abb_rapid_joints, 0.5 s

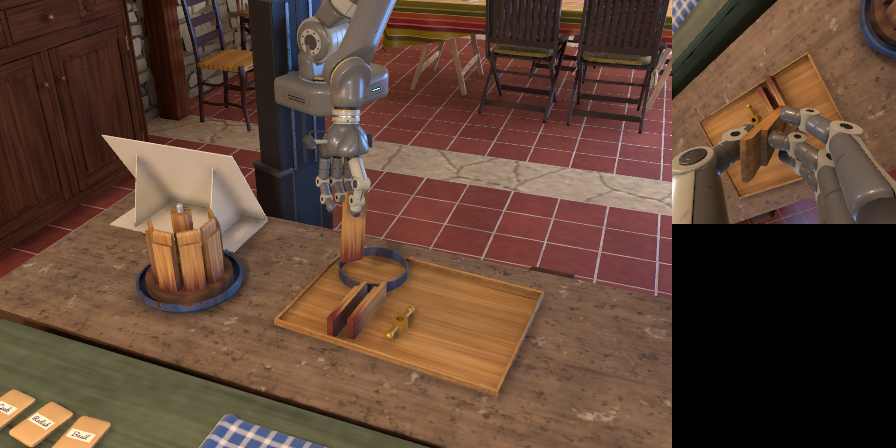R joints -9 39 -56 121 52 35 98, 465 -345 265, 18 -24 -95, -94 25 -24, 13, tips 0 -47 175, 30 4 174, 0 -10 165, -30 4 174. Torso joints 932. Base. Camera 1410 -1296 957, -62 61 -49, 71 71 -2
MoveAbsJ [-8.9,39.0,-56.4,121.0,52.3,35.4,98.2], vmax, fine, tool0;
g_MoveTo 13.5;
Set_thumb [0.0,-46.5,175.1];
Set_index [30.3,4.3,174.1];
Set_middle [0.0,-9.7,165.0];
Set_ring [-30.3,3.7,173.9];
Set_torso [932.3];
Set_base [0.0,0.0,0.0];

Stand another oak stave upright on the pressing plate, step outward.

MoveAbsJ [-8.5,30.9,-67.5,133.3,50.0,34.2,98.8], vmax, fine, tool0;
g_MoveTo 0.0;
Set_thumb [0.0,-43.5,174.7];
Set_index [30.3,4.9,174.8];
Set_middle [0.0,-12.6,162.9];
Set_ring [-30.3,3.4,173.7];
